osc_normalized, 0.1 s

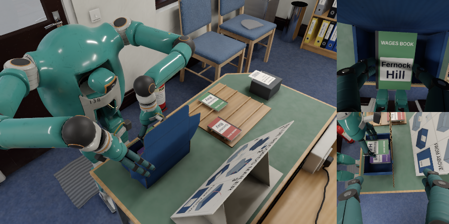R 555 -151 238, -1 50 -87, 100 0 -1, 126, tips 0 -75 146, 12 74 147, -12 74 147. L 464 16 113, 13 0 -99, 0 -100 0, 76, tips 0 50 146, 12 -43 147, -12 -43 147. Base. Camera 971 -379 847, -53 49 -69, 70 71 -4

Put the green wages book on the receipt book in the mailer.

[0.000, 0.000, 0.000, 0.000, 0.000, 0.000, -1.00, 0.000, 0.000, 0.000, 0.000, 0.000, 0.000, 0.000, 0.000, 0.000, 0.003, -0.014, -0.003, 0.000, 0.000, 0.000, 0.03, 0.000, 0.000, 0.000, 0.000, 0.000, 0.000, 0.000, 0.000, 0.000, 0.000, 0.000, 0.000]
